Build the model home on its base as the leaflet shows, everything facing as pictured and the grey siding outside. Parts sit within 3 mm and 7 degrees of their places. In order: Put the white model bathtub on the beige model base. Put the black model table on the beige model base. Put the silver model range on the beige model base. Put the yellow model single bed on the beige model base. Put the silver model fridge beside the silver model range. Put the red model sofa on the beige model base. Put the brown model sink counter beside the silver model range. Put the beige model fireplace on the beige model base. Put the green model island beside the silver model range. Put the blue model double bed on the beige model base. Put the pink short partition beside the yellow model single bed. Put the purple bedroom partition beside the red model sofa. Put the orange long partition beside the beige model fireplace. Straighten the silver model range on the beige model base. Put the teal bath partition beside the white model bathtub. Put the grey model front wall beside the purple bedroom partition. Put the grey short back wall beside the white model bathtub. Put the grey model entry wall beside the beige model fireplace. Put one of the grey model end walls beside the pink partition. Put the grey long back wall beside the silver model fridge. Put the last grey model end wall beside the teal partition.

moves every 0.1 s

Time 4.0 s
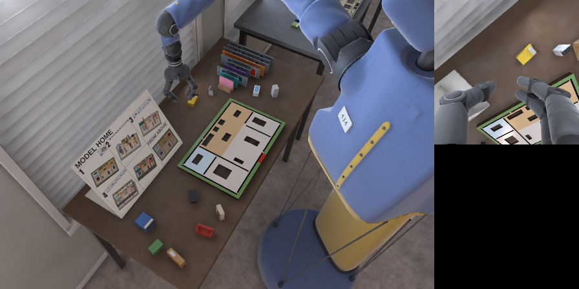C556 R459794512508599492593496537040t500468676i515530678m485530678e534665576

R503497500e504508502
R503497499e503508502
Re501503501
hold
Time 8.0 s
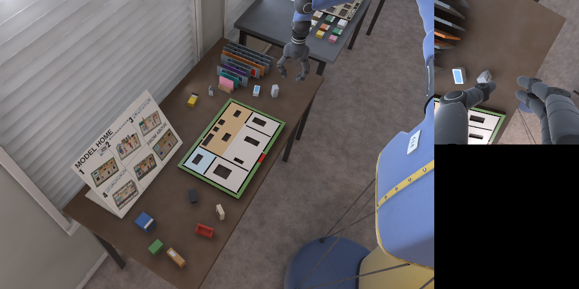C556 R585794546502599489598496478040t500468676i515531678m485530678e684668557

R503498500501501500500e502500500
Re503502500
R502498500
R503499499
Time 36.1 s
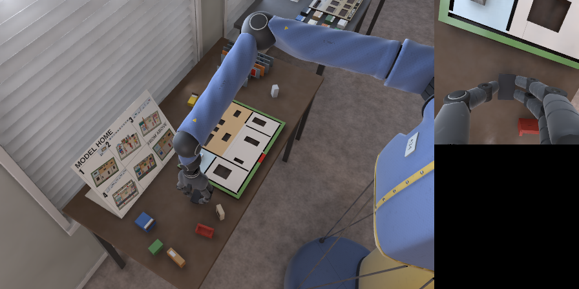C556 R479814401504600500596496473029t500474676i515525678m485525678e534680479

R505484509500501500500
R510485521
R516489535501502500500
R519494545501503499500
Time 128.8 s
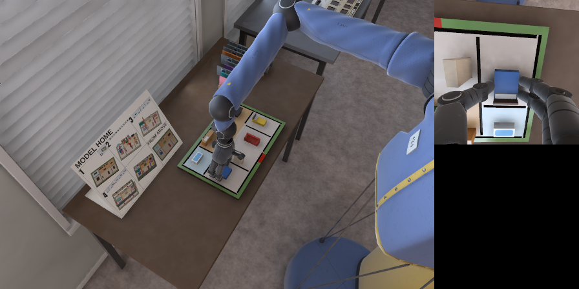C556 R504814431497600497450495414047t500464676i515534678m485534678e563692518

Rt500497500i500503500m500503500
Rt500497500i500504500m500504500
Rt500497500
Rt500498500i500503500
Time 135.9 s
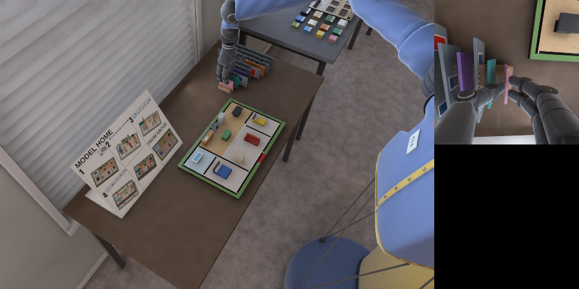C556 R508807554496600493450492414003t500486677i515512678m485512679e613679551

Rt500509496i500493497m500493497
Rt500519490i500486493m500485493
Rt500528485i500481490m500479490
R501494498i500482491
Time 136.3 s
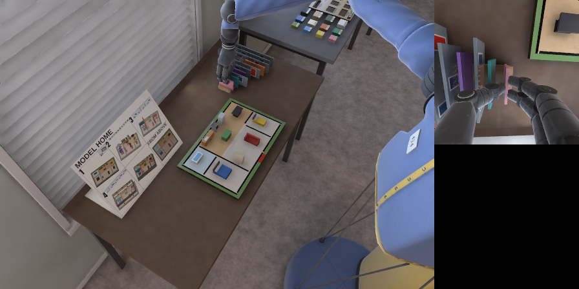C556 R508807554496600493450492414000t500488676i515510677m485510678e613679551

R501487498
R501478497501499500500
R503472493500496500500i500481491
R510475481500485500500
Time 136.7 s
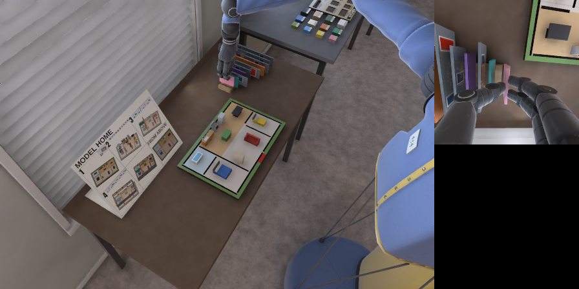C556 R509797552496600493455492411000t500488676i515510677m485510678e615676552

R516482469500473500500e507488503
R519491461500467500500
R519496457500464500500
R521500457500463499500
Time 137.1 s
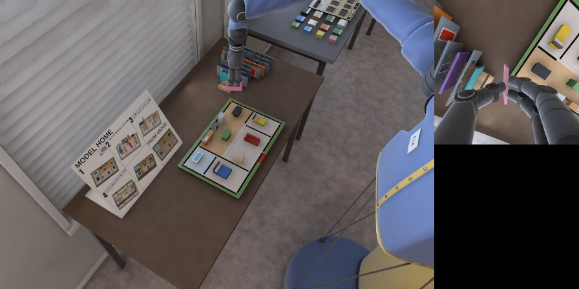C556 R518794535499600493505493400000t500488676i515510677m485510678e620672553

R521499458500464499500
R521499457500464499500e499496500
R520499457500464500500e498494500
R520500458499465499500e497497500
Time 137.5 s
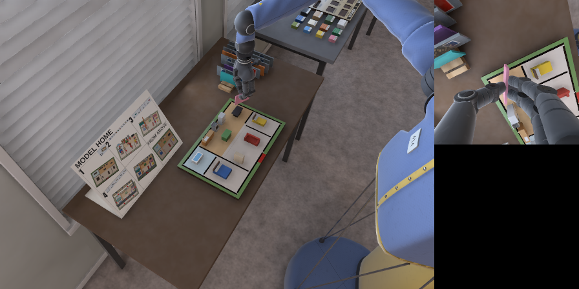C556 R528794517503600495557494418000t500488676i515510677m485510678e621670554

R519502459499466499500e493498498
R517508465500471499500
R512509474500478500500
R508513484499487500500
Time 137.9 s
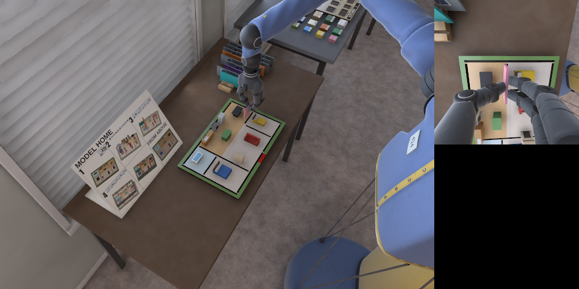C556 R534799504505600497585494447000t500488676i515510677m485510678e618670553

R504512493499495500500
R501507497
hold
R501498499500500500500
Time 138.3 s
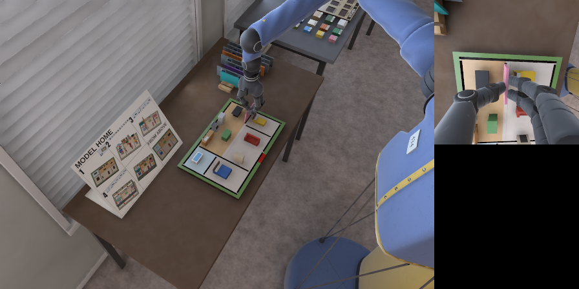C556 R535802503505600496586494449000t500488676i515510677m485510678e617671552

hold
hold
hold
R501499500498500500500
R502500502493500500500
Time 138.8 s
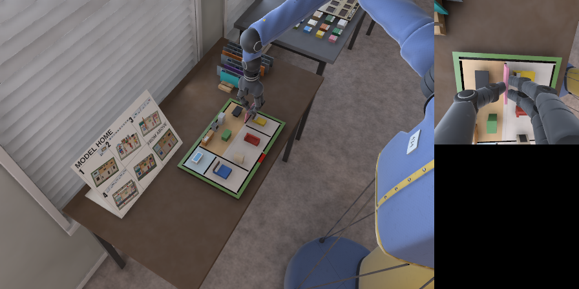C556 R535802503505600495586493449000t500488676i515510677m485510678e618671553

R503502503492500501500
R502503502495500502500
R502503501
R501501501
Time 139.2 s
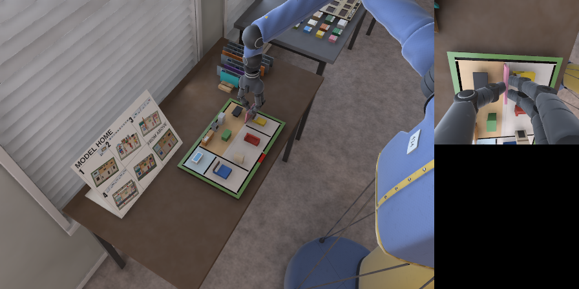C556 R535804504504599487586490450000t500488676i515510677m485510678e623673554

R501499501
R502499500
R502500499501500499500
R501500498503500498500
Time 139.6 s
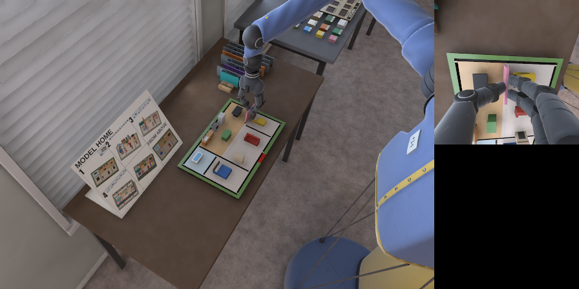C556 R536804505504599487586490450000t500488676i515510677m485510678e623673554

R499501497505500498500
R499502496505500497500
R499502497504500497500
R499502497
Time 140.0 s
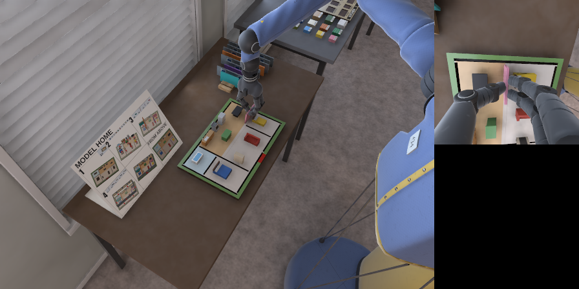C556 R535805504508599493586490449000t500488676i515510677m485510678e616673552

R501501498502500499500
hold
hold
R501499499
hold
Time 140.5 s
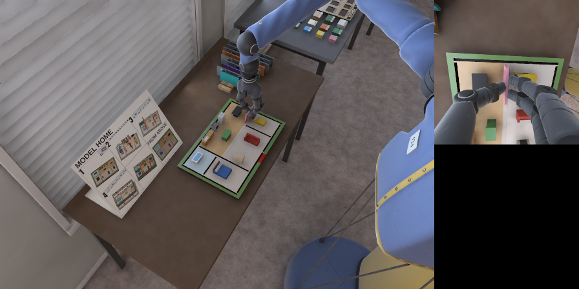C556 R535806504509600495586490449000t500488676i515510677m485510678e615673552

R501498499
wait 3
Rt500515493i500488495m500488495
Rt500503499i500498499m500498499
Rt500499500i500501500m500501500
Rt500498500i500502500m500502500
Rt500497500i500503500m500503500
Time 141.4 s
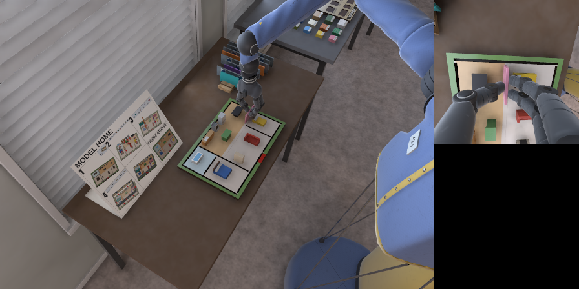C556 R535806504509599495586490449005t500486676i515512678m485513678e615673552

Rt500497500i500503500m500503500
hold
Rt500498500i500503500m500503500
hold
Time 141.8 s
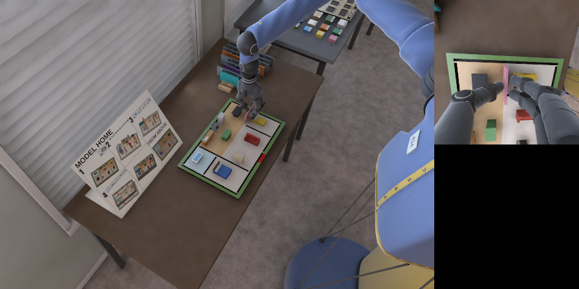C556 R535806504509599495586490449011t500483676i515516678m485516678e615673552

Rt500499500
Rt500499500i500501500
R500498498
R500496498
R500491498
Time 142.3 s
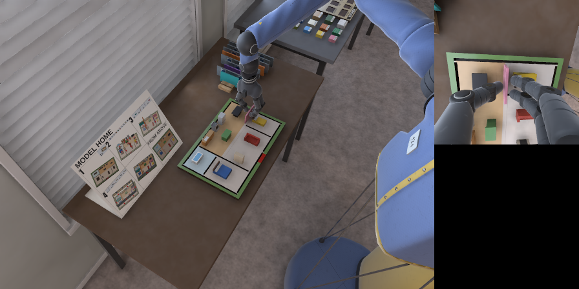C556 R535805504509599495586490449013t500482676i515517678m485517678e615673552

R500485499
R500478500500499500500
R499476508500493500500
R495485527500482500500
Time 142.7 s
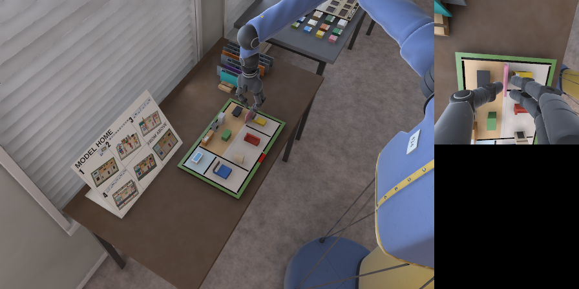C556 R534797505508600495588490453013t500482676i515517678m485517678e617670552

R491494543500472500500e500491500
R490499550500466500500
R489498552501464501500
R490498552501464501500
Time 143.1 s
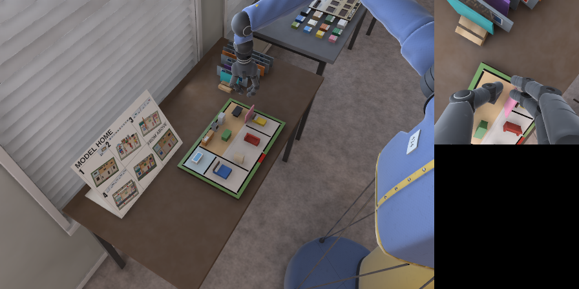C556 R529796527509600499600491500013t500482676i515517678m485517678e617667552

R490498553501464501500
R490498553501463501500e495495498
R490498552501464501500e494495498
R490499551501465501500e491497497
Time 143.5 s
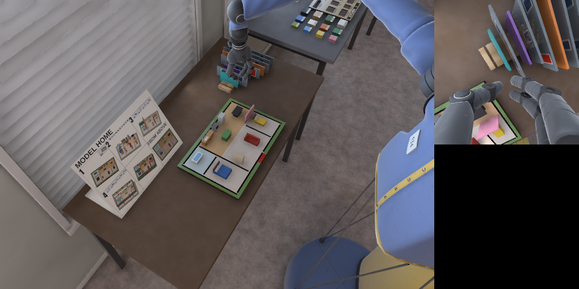C556 R524796550507600503584492553013t500482676i515517678m485517678e616664552

R491501548501467501500e491498497
R493502540501473501500e491500497
R495503530501480501500
R497505519501487501500
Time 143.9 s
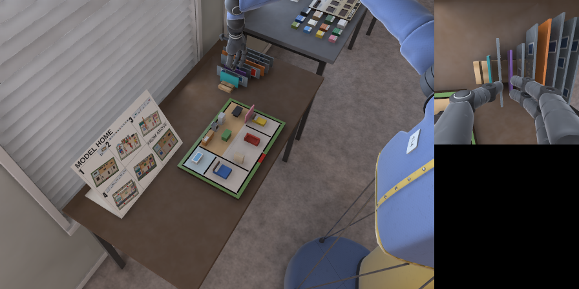C556 R520798569505600505556493583013t500482676i515517678m485517678e613663551

R499505509501493501500
R500502502
hold
R501498499
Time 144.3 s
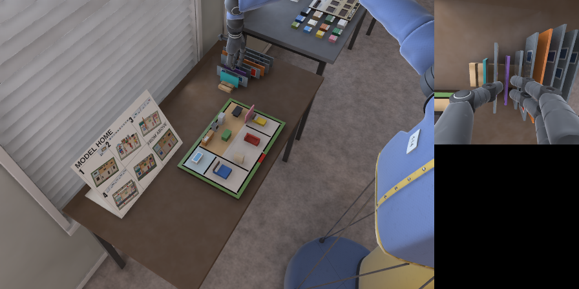C556 R519800572504600506550493586013t500482676i515517678m485517678e612664550

R501499499500500500500
hold
hold
hold
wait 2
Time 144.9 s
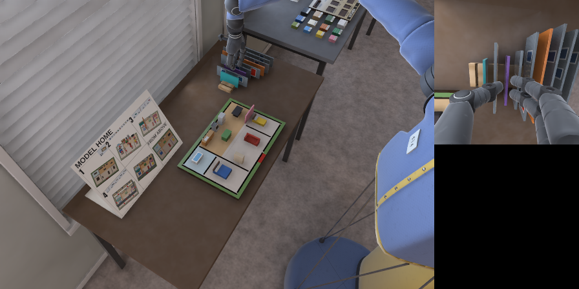C556 R519800572504600506550493586013t500482676i515517678m485517678e612664550

R502497500
hold
hold
hold
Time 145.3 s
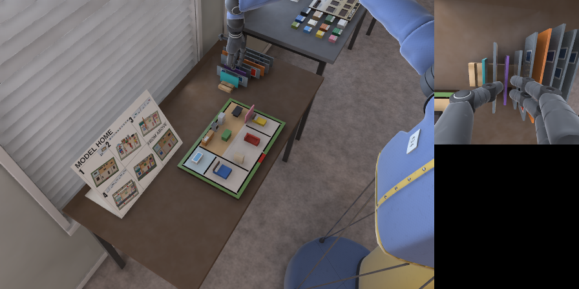C556 R519800572504600506550493586013t500482676i515517678m485517678e613664551

R502503499t500501500i500499500m500499500
R503507500501499500500t500505499i500496499m500496499
R503508500t500502499i500498499m500498499
R502506499t500506497i500495498m500495498
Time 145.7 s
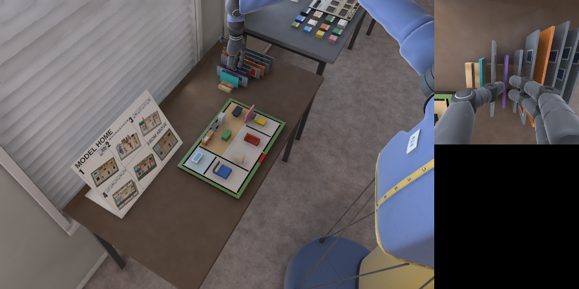C556 R520803572504600507549492587007t500485675i515514677m485514677e612665550

R501505498t500501500i500499500m500499500
R501504498t500504499i500497499m500497499
R501504499t500506498i500495498m500495498
R500503499t500497502i500502501m500502501
